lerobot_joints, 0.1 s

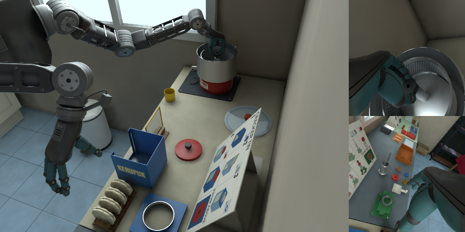R joints 109 -9 -113 52 -88 97 -54, 629 29 395, 5 11 -99, 35 -93 -9, 96, tips 15 -12 123, 21 106 124, 4 106 125, -13 107 122. L joints -16 42 63 78 20 -72 23, 207 880 203, 0 0 -100, -20 -98 0, 28, tips 16 -24 124, 24 -68 126, 6 -67 125, -10 -41 57. Torso joints 425. Camera 1111 -12 920, -62 41 -67, 60 79 -7
{"right_j1.pos": 108.6, "right_j2.pos": -8.8, "right_j3.pos": -113.3, "right_j4.pos": 51.8, "right_j5.pos": -88.1, "right_j6.pos": 97.1, "right_j7.pos": -53.8, "right_grip.pos": 100, "right_thumb_x.pos": 14.9, "right_thumb_y.pos": -12.0, "right_thumb_z.pos": 123.1, "right_index_x.pos": 21.1, "right_index_y.pos": 105.6, "right_index_z.pos": 124.2, "right_middle_x.pos": 3.9, "right_middle_y.pos": 106.3, "right_middle_z.pos": 125.3, "right_ring_x.pos": -12.6, "right_ring_y.pos": 106.7, "right_ring_z.pos": 121.6, "left_j1.pos": -16.0, "left_j2.pos": 42.0, "left_j3.pos": 63.4, "left_j4.pos": 77.6, "left_j5.pos": 19.8, "left_j6.pos": -72.2, "left_j7.pos": 22.6, "left_grip.pos": 30, "left_thumb_x.pos": 15.6, "left_thumb_y.pos": -24.3, "left_thumb_z.pos": 124.2, "left_index_x.pos": 24.0, "left_index_y.pos": -68.2, "left_index_z.pos": 125.7, "left_middle_x.pos": 6.0, "left_middle_y.pos": -67.1, "left_middle_z.pos": 125.1, "left_ring_x.pos": -9.8, "left_ring_y.pos": -41.5, "left_ring_z.pos": 56.8, "t1.pos": 425.4}

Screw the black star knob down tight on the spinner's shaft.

{"right_j1.pos": 108.6, "right_j2.pos": -8.9, "right_j3.pos": -113.3, "right_j4.pos": 51.8, "right_j5.pos": -88.1, "right_j6.pos": 97.2, "right_j7.pos": -53.8, "right_grip.pos": 100, "right_thumb_x.pos": 14.9, "right_thumb_y.pos": -12.0, "right_thumb_z.pos": 123.1, "right_index_x.pos": 21.1, "right_index_y.pos": 105.6, "right_index_z.pos": 124.3, "right_middle_x.pos": 3.9, "right_middle_y.pos": 106.3, "right_middle_z.pos": 125.3, "right_ring_x.pos": -12.6, "right_ring_y.pos": 106.7, "right_ring_z.pos": 121.6, "left_j1.pos": -20.6, "left_j2.pos": 44.5, "left_j3.pos": 67.7, "left_j4.pos": 72.0, "left_j5.pos": 41.3, "left_j6.pos": -67.5, "left_j7.pos": -7.5, "left_grip.pos": 14, "left_thumb_x.pos": 14.7, "left_thumb_y.pos": -34.6, "left_thumb_z.pos": 122.2, "left_index_x.pos": 22.8, "left_index_y.pos": -60.0, "left_index_z.pos": 123.8, "left_middle_x.pos": 6.0, "left_middle_y.pos": -63.0, "left_middle_z.pos": 123.8, "left_ring_x.pos": -9.8, "left_ring_y.pos": -42.1, "left_ring_z.pos": 56.0, "t1.pos": 425.1}
